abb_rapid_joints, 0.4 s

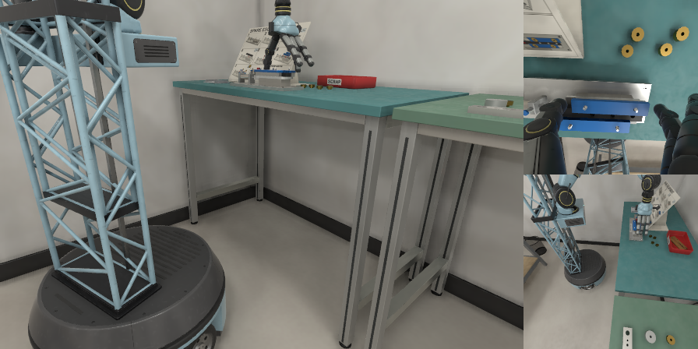R joints -18 39 -53 114 42 48 51, 609 -226 935, 1 0 -100, -32 -95 0, 152, tips 0 -89 176, 30 124 158, 0 87 178, -30 124 158. Torso joints 479. Base. Camera -510 -825 951, 80 49 -35, 53 -85 1
MoveAbsJ [-18.1,38.8,-52.6,113.6,41.7,48.2,50.5], vmax, fine, tool0;
g_MoveTo 152.3;
Set_thumb [0.0,-88.6,176.1];
Set_index [30.3,124.0,157.6];
Set_middle [0.0,87.0,178.0];
Set_ring [-30.3,123.7,157.6];
Set_torso [479.4];
Set_base [0.0,0.0,0.0];

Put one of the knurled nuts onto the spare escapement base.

MoveAbsJ [-20.0,36.2,-55.2,112.7,38.5,51.1,52.9], vmax, fine, tool0;
Set_thumb [0.0,-88.8,176.0];
Set_index [30.3,124.1,158.1];
Set_middle [0.0,87.4,178.7];
Set_ring [-30.3,124.4,156.9];
